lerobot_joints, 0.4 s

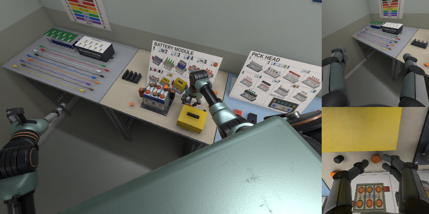R joints 15 19 72 18 -88 -51, 489 -382 41, 0 0 -100, 71 71 0, 30, tips 0 -24 145, 12 23 146, -12 23 146. L joints -13 17 136 0 -55 92, 530 282 348, 93 4 -37, -5 -97 -25, 126, tips 0 75 145, 12 -74 147, -12 -74 147. Torso joints 935. Base. Camera 116 -27 801, 47 -20 -86, -39 -92 0
{"right_j1.pos": 14.8, "right_j2.pos": 18.9, "right_j3.pos": 71.8, "right_j4.pos": 18.5, "right_j5.pos": -87.5, "right_j6.pos": -50.9, "right_grip.pos": 24, "right_thumb_x.pos": 0.0, "right_thumb_y.pos": -24.2, "right_thumb_z.pos": 145.3, "right_index_x.pos": 11.5, "right_index_y.pos": 23.2, "right_index_z.pos": 146.4, "right_middle_x.pos": -11.5, "right_middle_y.pos": 23.2, "right_middle_z.pos": 146.4, "left_j1.pos": -12.8, "left_j2.pos": 17.2, "left_j3.pos": 135.6, "left_j4.pos": 0.2, "left_j5.pos": -54.7, "left_j6.pos": 92.1, "left_grip.pos": 100, "left_thumb_x.pos": 0.0, "left_thumb_y.pos": 75.1, "left_thumb_z.pos": 145.4, "left_index_x.pos": 11.5, "left_index_y.pos": -74.1, "left_index_z.pos": 146.5, "left_middle_x.pos": -11.5, "left_middle_y.pos": -74.1, "left_middle_z.pos": 146.5, "t1.pos": 934.6, "forward.pos": 0.0, "left.pos": 0.0, "turn_left.pos": 0.0}

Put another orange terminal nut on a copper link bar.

{"right_j1.pos": 15.2, "right_j2.pos": 18.1, "right_j3.pos": 68.4, "right_j4.pos": 17.7, "right_j5.pos": -84.6, "right_j6.pos": -51.6, "right_grip.pos": 15, "right_thumb_x.pos": 0.0, "right_thumb_y.pos": -17.8, "right_thumb_z.pos": 145.3, "right_index_x.pos": 11.5, "right_index_y.pos": 17.8, "right_index_z.pos": 146.4, "right_middle_x.pos": -11.5, "right_middle_y.pos": 16.8, "right_middle_z.pos": 146.4, "left_j1.pos": -12.8, "left_j2.pos": 17.2, "left_j3.pos": 135.6, "left_j4.pos": 0.2, "left_j5.pos": -54.6, "left_j6.pos": 92.2, "left_grip.pos": 100, "left_thumb_x.pos": 0.0, "left_thumb_y.pos": 75.2, "left_thumb_z.pos": 145.4, "left_index_x.pos": 11.5, "left_index_y.pos": -74.1, "left_index_z.pos": 146.5, "left_middle_x.pos": -11.5, "left_middle_y.pos": -74.1, "left_middle_z.pos": 146.5, "t1.pos": 934.6, "forward.pos": -0.1, "left.pos": 0.0, "turn_left.pos": 0.0}
